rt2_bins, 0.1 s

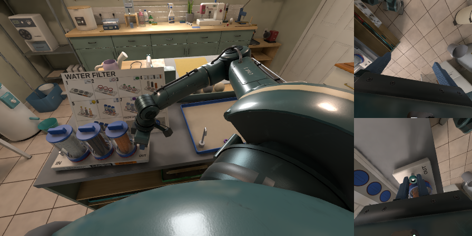R 399 -172 939, 18 16 -97, -67 74 0, 21. L 330 419 1206, 0 0 -100, 0 100 0, 110. Base. Head -45 46. Camera 86 -57 1403, 49 -49 -72, -71 -71 0

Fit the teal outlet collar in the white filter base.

0 129 128 124 128 128 128 218 128 128 128 128 128 128 0 128 128 128 128 128
